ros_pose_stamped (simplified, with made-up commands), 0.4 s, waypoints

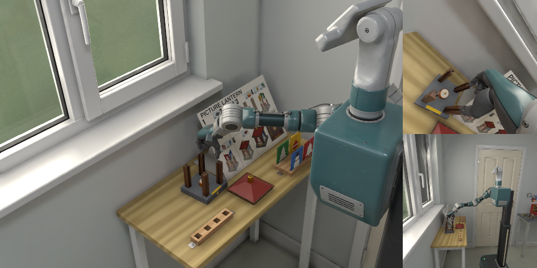R 642 -169 167, 2 -11 -99, 100 1 1, 34, tips 15 13 125, 16 82 126, 6 43 81, -10 40 66, -22 39 60. Base. Camera -240 871 1192, 54 -62 -57, -77 -64 -5
pose: {position: {x: 0.6417, y: -0.1688, z: 0.1670}, orientation: {x: 0.703, y: 0.709, z: -0.033, w: 0.044}}
gripper: {position: 0.0345}
thumb: {thumb_x: 0.0147, thumb_y: 0.0130, thumb_z: 0.1252}
index: {index_x: 0.0159, index_y: 0.0818, index_z: 0.1264}
middle: {middle_x: 0.0064, middle_y: 0.0432, middle_z: 0.0809}
ring: {ring_x: -0.0097, ring_y: 0.0404, ring_z: 0.0656}
little: {little_x: -0.0215, little_y: 0.0387, little_z: 0.0595}
base: {forward: 0.0000, left: 0.0000, turn_left: 0.000}

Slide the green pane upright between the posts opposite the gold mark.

pose: {position: {x: 0.6418, y: -0.1686, z: 0.1669}, orientation: {x: 0.703, y: 0.709, z: -0.033, w: 0.044}}
gripper: {position: 0.0960}
thumb: {thumb_x: 0.0147, thumb_y: -0.0110, thumb_z: 0.1232}
index: {index_x: 0.0236, index_y: 0.1058, index_z: 0.1239}
middle: {middle_x: 0.0064, middle_y: 0.1026, middle_z: 0.1246}
ring: {ring_x: -0.0098, ring_y: 0.0405, ring_z: 0.0657}
little: {little_x: -0.0213, little_y: 0.0386, little_z: 0.0595}
